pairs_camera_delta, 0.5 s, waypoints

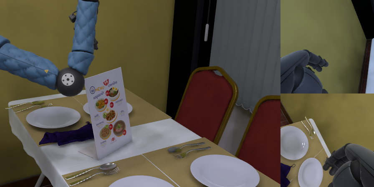R -187 -181 1390, 32 81 49, -64 -19 74, 40, tips 17 19 123, 26 75 125, 6 75 125, -15 75 121. L -635 -468 1568, -4 94 34, -18 33 -93, 96, tips 17 13 122, 29 -106 123, 6 -107 125, -18 -107 121. Camera 712, 5 -94 -35

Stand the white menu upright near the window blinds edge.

R: position x=+40 y=+52 z=-34 rotation rx=+7.3 ry=-20.3 rz=-18.1 grip=+1 thumb thumb_x=-1 thumb_y=+0 thumb_z=+0 index index_x=+0 index_y=-1 index_z=+0 middle middle_x=+0 middle_y=+0 middle_z=+0 ring ring_x=+0 ring_y=+0 ring_z=+0 | L: position x=+0 y=+0 z=+0
